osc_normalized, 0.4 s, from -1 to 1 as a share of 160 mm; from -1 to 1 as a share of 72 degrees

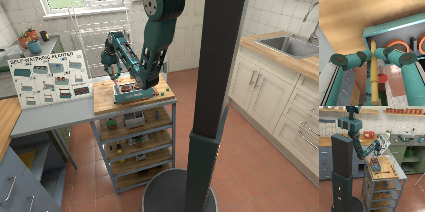R 476 -143 163, 1 0 -100, -100 6 -1, 5, tips 0 -8 152, 12 7 152, -10 5 152. Base. Camera -188 588 661, 36 -71 -61, -90 -43 -4

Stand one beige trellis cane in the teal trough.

[0.000, 0.000, 0.010, 0.000, 0.000, 0.000, 0.82, 0.000, -0.046, 0.005, 0.042, 0.025, 0.009, -0.041, 0.021, 0.009, 0.000, 0.000, 0.000]
